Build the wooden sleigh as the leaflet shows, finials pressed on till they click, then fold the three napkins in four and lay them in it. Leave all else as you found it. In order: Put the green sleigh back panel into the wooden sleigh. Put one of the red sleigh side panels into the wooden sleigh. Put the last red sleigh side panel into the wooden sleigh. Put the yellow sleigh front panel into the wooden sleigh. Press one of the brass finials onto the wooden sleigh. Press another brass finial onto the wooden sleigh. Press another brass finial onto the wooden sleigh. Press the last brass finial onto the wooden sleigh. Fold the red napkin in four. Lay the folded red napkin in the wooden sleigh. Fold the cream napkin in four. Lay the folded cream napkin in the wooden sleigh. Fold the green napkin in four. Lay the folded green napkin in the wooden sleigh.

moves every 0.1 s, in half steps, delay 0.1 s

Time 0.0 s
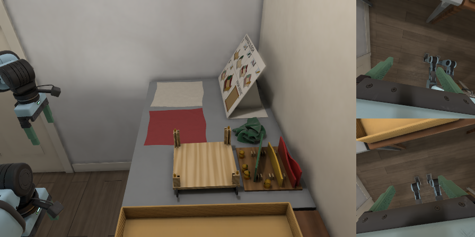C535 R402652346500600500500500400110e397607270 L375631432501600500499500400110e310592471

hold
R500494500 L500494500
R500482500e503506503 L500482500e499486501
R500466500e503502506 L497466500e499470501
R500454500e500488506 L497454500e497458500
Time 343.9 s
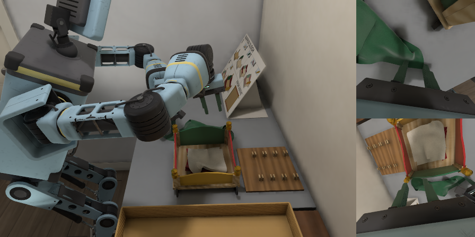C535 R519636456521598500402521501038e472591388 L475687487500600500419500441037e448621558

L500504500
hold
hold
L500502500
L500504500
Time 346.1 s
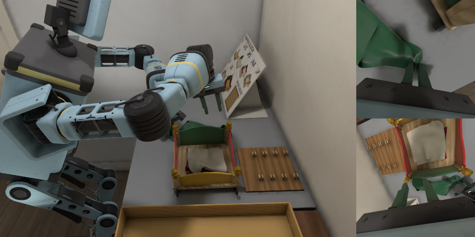C535 R519636456521598500402521501038e472591388 L475688487500600500419500441012e448622558

L499508501500500500503
L499506501500500500495
hold
hold
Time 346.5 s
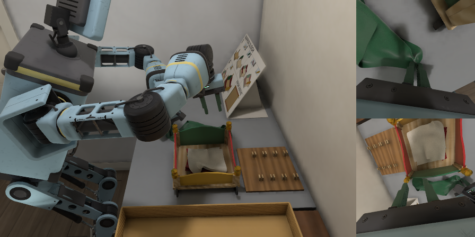C535 R519636456521598500402521501038e472591388 L475688487500600500419500441006e448622558

L500506500500500500503
L500506500500500500495
hold
hold
hold
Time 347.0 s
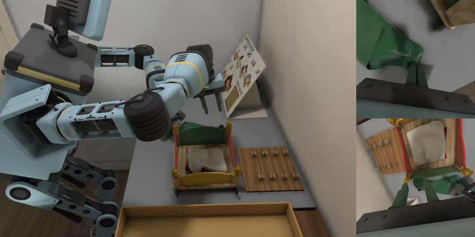C535 R519636456521598500402521501038e472591388 L475688487500600500419500441002e448622558

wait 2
L501496504500502500500
L502488510501504501500
L504476515501506501500
L505464521500508500500
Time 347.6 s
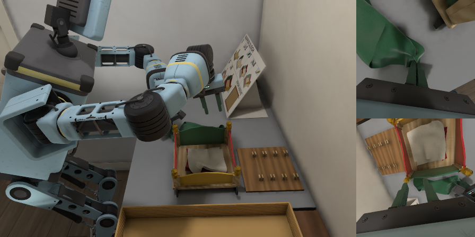C535 R519636456521598500402521501038e472591388 L476686489500600500417500444002e448621560

L506458525500510500500
L507458530500510500500
L509462534500512500500
L510466538500514500500
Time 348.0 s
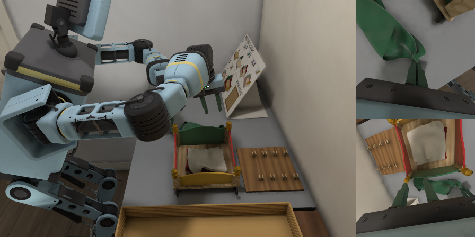C535 R519636456521598500402521501038e472591388 L477677495500600500413500450002e446616565

L510470541501516501500
L512474545501516501500
L513476546500516500500e486482531
L513480546499516501500e485482533
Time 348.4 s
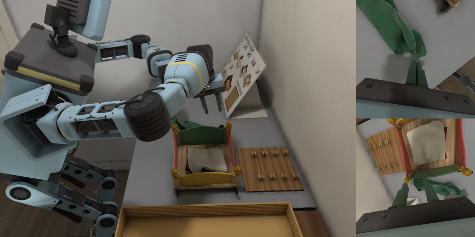C535 R519636456521598500402521501038e472591388 L480671504500600500408500461002e443612572

L513482546500516500500
L512484548500516500500
L509484548500516500500
L509488551500516500500
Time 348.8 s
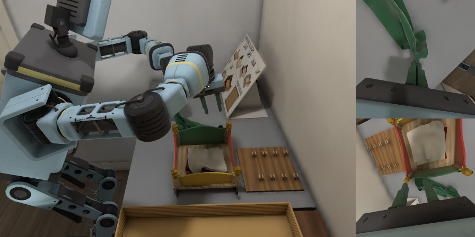C535 R519636456521598500402521501038e472591388 L482667515499600500404499472002e440610579

L509492551500516500500
L506496551500516500500
L502500552500516500500
L499502552500516500500e476494530
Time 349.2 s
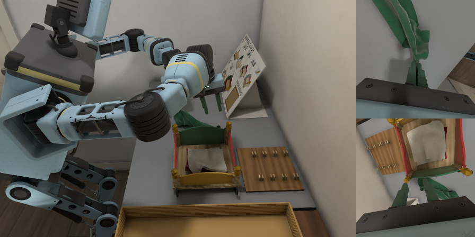C535 R519636456521598500402521501038e472591388 L483666526499600500401499484002e435610586

L499506552500516500500
L501506551500516500500
L499508550500516500500
L499506547500514500500
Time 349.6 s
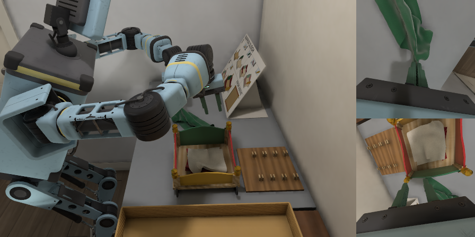C535 R519636456521598500402521501038e472591388 L483668537499600500400499496002e430610592

L499506535500510500500
L499504524500506500500
L500502511500504500500
hold
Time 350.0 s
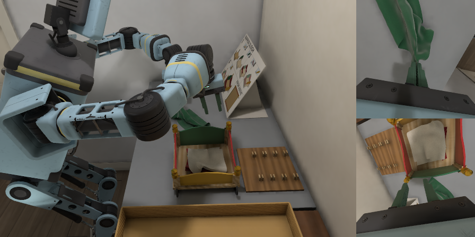C535 R519636456521598500402521501038e472591388 L483669543499600500400499501002e427610595

L500500500
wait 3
L500498500
L501490496
L504478490500500497500
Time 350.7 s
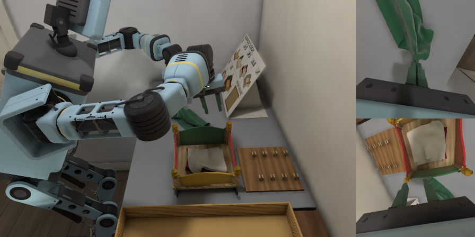C535 R519636456521598500402521501038e472591388 L483668543499600500400499501002e427610595

L505464483
L505452480501500496500
L508444477501500496500e511468489
L508442474500500494500e511468489
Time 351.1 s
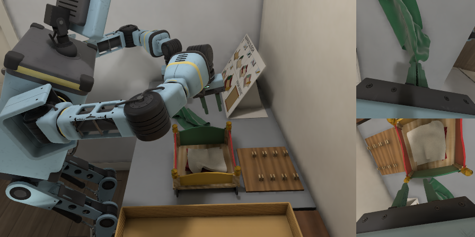C535 R519636456521598500402521501038e472591388 L484658538503600500400503501002e429605593

L508440474499500496500e511470486
L507440476499500496500e511468483
L508438474500500494500
L505444474500500494500
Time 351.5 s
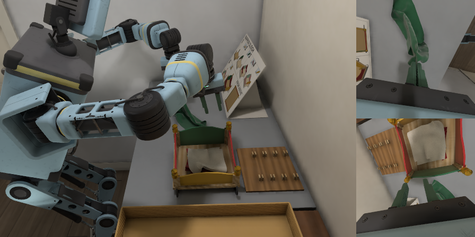C535 R519636456521598500402521501038e472590388 L486645533506600500400506501002e431598590

R500504500 L505444474500502494500
L505440474500502494500
L502440475501500493500
L502440475500500492500
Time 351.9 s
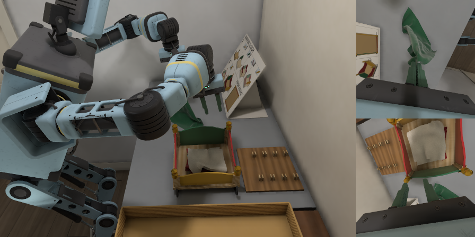C535 R519636456521598500402521501038e472590388 L487632527511599500401511502002e433593586

L502440475500500492500
L502440475498500493500e505462477
L502440475500500494500
L501438476501500493500
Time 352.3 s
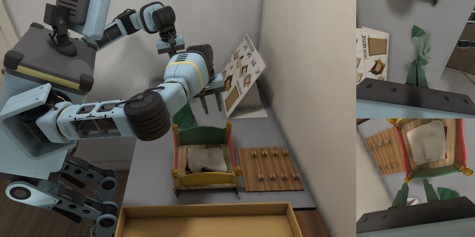C535 R519637456521598500402521501038e472592388 L487620522516599500401516502002e434586582

L502436475500500492500
L500442475500500492500
L501444476498500493500
L501446476500500494500
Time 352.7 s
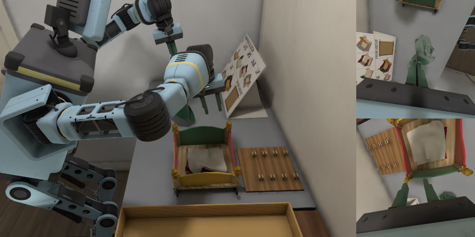C535 R519636456521598500402521501038e472591388 L487606516522598499402522502002e435579577

L503460483500500494500
L501472487e498480487
L500486494500500497500e497486494
hold
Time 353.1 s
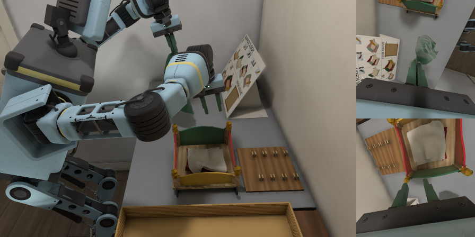C535 R519636456521598500402521501038e472591388 L488600514524597500403524502002e435575574

hold
hold
hold
hold
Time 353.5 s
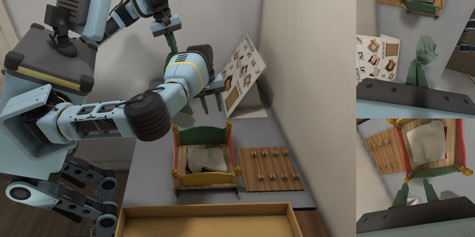C535 R519636456521598500402521501038e472591388 L488600514525597500403525502002e435575574

hold
hold
hold
hold
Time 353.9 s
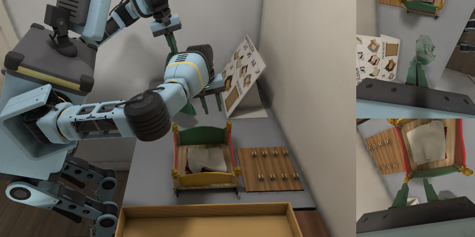C535 R519636456521598500402521501038e472591388 L488600514525597500403525502002e435575574

hold
hold
hold
hold
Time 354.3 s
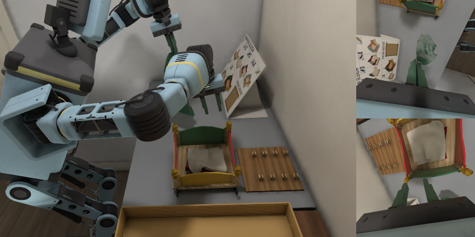C535 R519636456521598500402521501038e472591388 L488600514525597500403525502002e435575574

hold
hold
hold
hold
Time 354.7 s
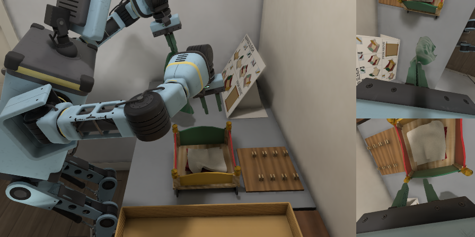C535 R519636456521598500402521501038e472591388 L488600514525597500403525502002e435575574

hold
hold
hold
hold
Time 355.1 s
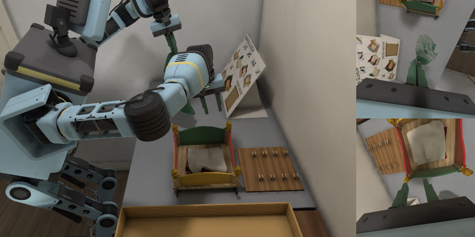C535 R519636456521598500402521501038e472591388 L488600514525597500403525502002e435575574

hold
hold
hold
hold
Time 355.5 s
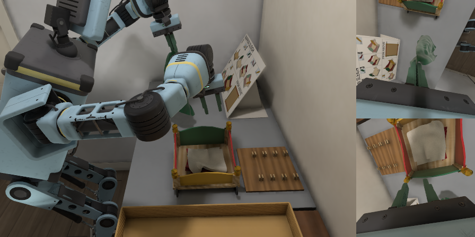C535 R519636456521598500402521501038e472591388 L488600514525597500403525502002e435575574

hold
hold
hold
hold
